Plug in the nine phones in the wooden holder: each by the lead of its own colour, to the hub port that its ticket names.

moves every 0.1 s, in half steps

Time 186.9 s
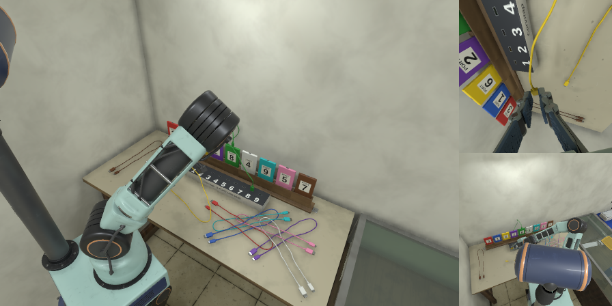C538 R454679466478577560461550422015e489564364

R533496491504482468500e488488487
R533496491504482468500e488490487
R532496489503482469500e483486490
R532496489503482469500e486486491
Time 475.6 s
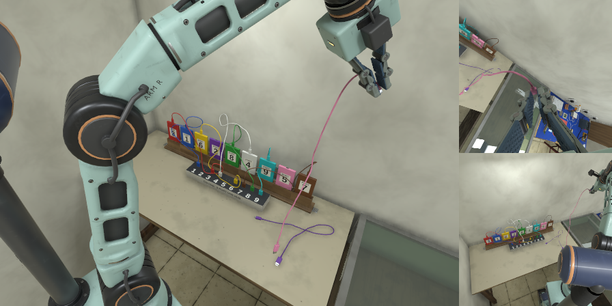C538 R569548376559576526574436520011e460542328

hold
R497500499
R503502501501500502500
hold
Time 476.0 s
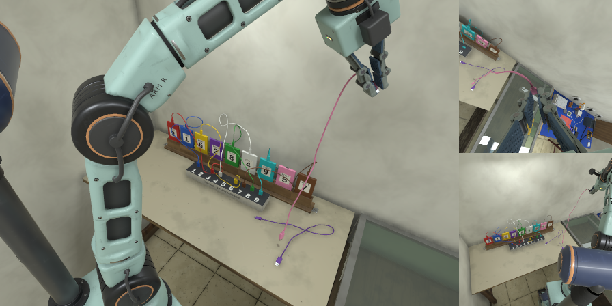C538 R568547375557578525576438519011e461542329

R500500500
hold
hold
hold
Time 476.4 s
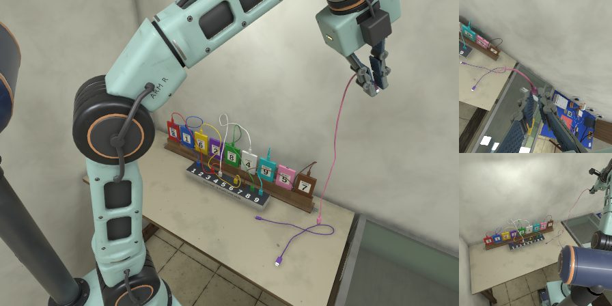C538 R568547375557578525576438519011e461542329

hold
hold
hold
hold
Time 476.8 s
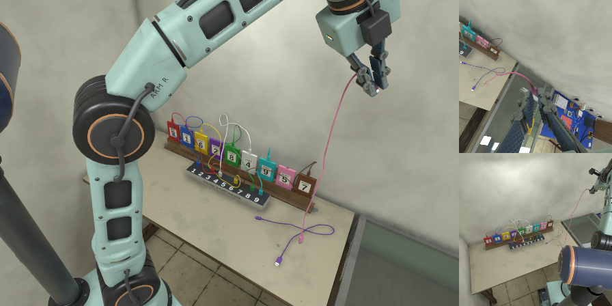C538 R568547375557578525576438519011e461542329

hold
hold
hold
hold
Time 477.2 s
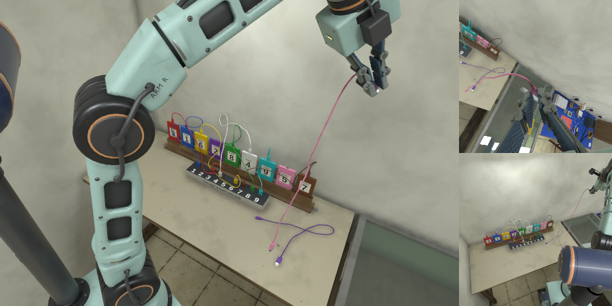C538 R568547375557578525576438519011e461542329

hold
hold
hold
hold
